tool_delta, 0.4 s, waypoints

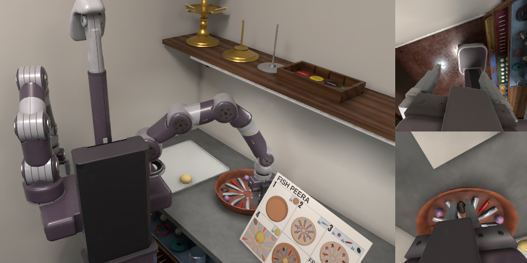R 284 1064 1338, 0 100 0, -96 0 -29, 22. L -552 981 1363, 0 100 0, 98 0 20, 94. Base. Camera 1118, 1 48 88, 100 -3 0

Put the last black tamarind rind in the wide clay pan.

R501500528500500500498 L500500500500500500500 B500500500
